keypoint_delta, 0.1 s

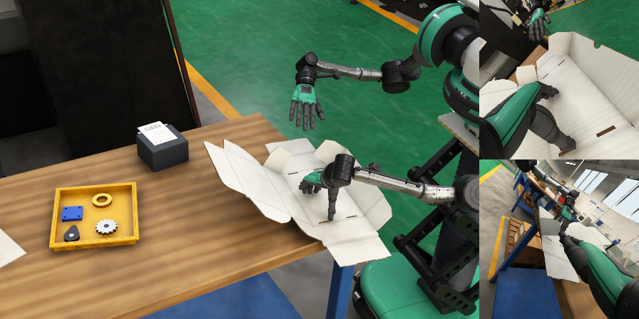R 235 1084 1727, -8 92 -37, -5 -38 -93, 27, tips 56 103 74, 26 141 100, 4 150 106, -18 145 97, -39 123 86. L 252 1108 1377, -2 100 2, 29 3 -96, 96, tips 15 12 122, 21 -105 124, 4 -106 125, -13 -107 121, -28 -103 103. Base. Camera 1973, 1 57 82, 100 -2 0

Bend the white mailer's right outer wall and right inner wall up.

R541515524492502511478500503i500502497m500503496r500500500 L499514503503498502509504487t500495501i500499499m501503502r500500500l500499500 B500500500
